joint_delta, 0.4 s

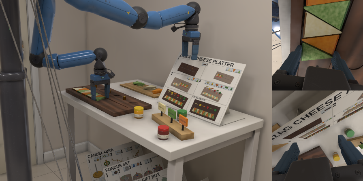R joints -15 64 40 0 -103 15, 716 -44 272, 0 0 -100, 0 -100 0, 94. L joints -20 -19 121 0 -102 130, 301 137 35, 0 1 -100, 94 34 0, 71. Torso joints 782. Base. Camera -23 -1486 520, 30 92 -26, 95 -30 2

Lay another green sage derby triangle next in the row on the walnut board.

L503499498500503498514 B500500500
